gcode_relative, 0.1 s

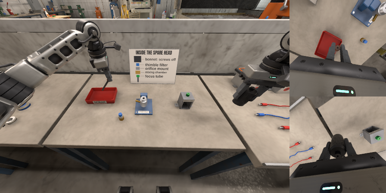R 394 -398 182, 0 0 -100, 25 97 0, 41. L 545 181 171, 9 -8 -99, -95 -29 -6, 17. Base. Head 0 45. Camera 122 0 455, 71 0 -71, 0 -100 0

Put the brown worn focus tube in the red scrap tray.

T1 G91 G1 X0.0 Y0.0 Z0.0 A0.0 B0.0 C0.0 S30.9
T2 G91 G1 X7.5 Y15.1 Z-14.3 A2.3 B1.4 C-2.1 S0.0
